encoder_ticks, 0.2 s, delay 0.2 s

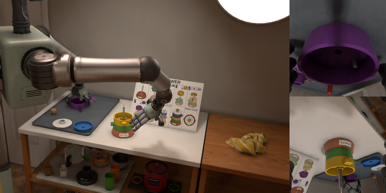R joints 96 30 -125 80 -30 30 -32, 604 -84 168, -4 54 -84, -100 -7 0, 126, tips 0 -75 145, 23 74 147, 0 74 147, -23 74 147. L joints 81 61 -122 85 -55 -26 100, 490 556 43, 11 41 -90, -96 28 1, 121, tips 0 70 145, 23 -69 146, 0 -69 147, -23 -69 146. Torso joints 845. Base. Camera -217 -1292 937, 51 76 -39, 84 -53 6
3136,2387,621,2963,1702,2389,1680,126,0,-75,145,23,74,147,0,74,147,-23,74,147,2974,2737,658,3017,1427,1751,3189,121,0,70,145,23,-69,146,0,-69,147,-23,-69,146,845,0,0,2048

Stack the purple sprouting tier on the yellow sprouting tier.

3136,2387,621,2963,1702,2389,1680,126,0,-75,145,23,74,147,0,74,147,-23,74,147,2961,2731,658,3007,1440,1751,3186,117,0,66,145,23,-65,146,0,-66,147,-23,-65,146,845,0,0,2048
